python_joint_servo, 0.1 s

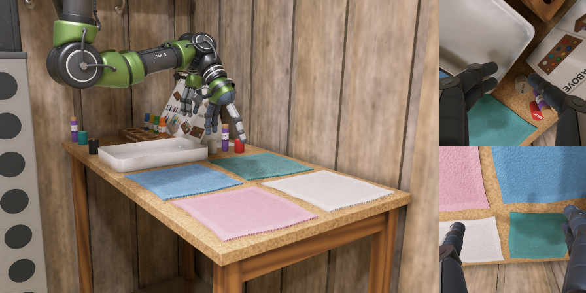R joints -2 -16 118 -40 -93 -90, 399 -281 948, 17 0 -98, 0 100 0, 126, tips 0 -75 146, 12 74 147, -12 74 147. L joints -27 8 94 -36 -85 -129, 512 88 956, -8 12 -99, 86 50 -1, 39, tips 0 29 145, 12 -28 147, -12 -28 147. Torso joints 763. Base. Camera -261 -1185 1167, 56 80 -22, 82 -58 1
right.servo_j([-0.040, -0.271, 2.052, -0.707, -1.622, -1.565])
right.gripper.move(0.126)
right.move_thumb(0.000, -0.075, 0.146)
right.move_index(0.012, 0.074, 0.147)
right.move_middle(-0.012, 0.074, 0.147)
left.servo_j([-0.465, 0.145, 1.648, -0.635, -1.491, -2.249])
left.gripper.move(0.039)
left.move_thumb(0.000, 0.029, 0.145)
left.move_index(0.012, -0.028, 0.147)
left.move_middle(-0.012, -0.028, 0.147)
torso.move(0.763)
base.move(0.000, 0.000, 0.000)

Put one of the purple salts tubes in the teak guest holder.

right.servo_j([-0.040, -0.270, 2.052, -0.706, -1.622, -1.565])
left.servo_j([-0.515, 0.278, 1.456, -0.658, -1.472, -2.190])
left.gripper.move(0.040)
